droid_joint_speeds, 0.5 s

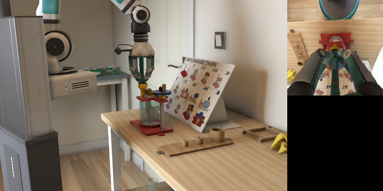R joints 34 -5 138 -1 47 -48, 330 -187 1068, -1 -1 -100, 97 24 -1, 9, tips 0 -13 147, 12 -4 147, 7 10 146, -7 10 147, -12 -3 147. Torso joints 746. Base. Camera -539 -1160 1285, 65 73 -22, 74 -67 -3

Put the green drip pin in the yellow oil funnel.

[0.00, 0.02, 0.01, 0.00, -0.03, 0.00, 1.00, 0.000, -0.010, 0.007, 0.014, -0.002, 0.011, 0.008, 0.008, 0.009, -0.009, 0.010, 0.009, -0.013, -0.006, 0.010, 0.000, 0.000, 0.000, 0.000]
